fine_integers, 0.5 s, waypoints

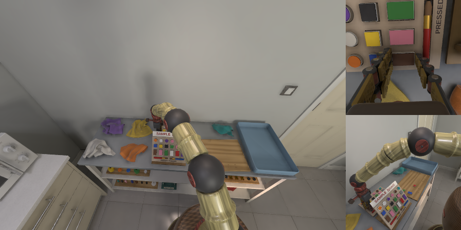R 772 139 837, 0 0 -100, -96 28 0, 42. Base. Camera 62 176 1742, 70 -16 -69, -22 -98 0
77181,13922,83701,-18827,25145,40,4207,0,0,0

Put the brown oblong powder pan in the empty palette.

77238,13907,86311,-18855,25149,36,4528,3,2,1
